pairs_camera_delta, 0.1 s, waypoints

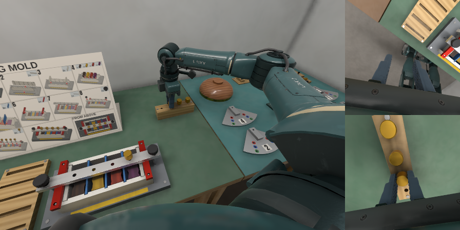R -9 -50 640, 1 72 69, 32 65 -69, 21. L -422 162 161, 0 72 69, 75 -46 48, 42. Base. Camera 470, 0 -72 -69

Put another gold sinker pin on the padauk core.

R: position x=-4 y=-46 z=-52 rotation rx=-0.5 ry=-0.4 rz=-0.3 grip=-20 | L: rotation rx=-0.1 ry=+0.1 rz=+0.1 | base forward=+0 left=+0 turn_left=+0.0
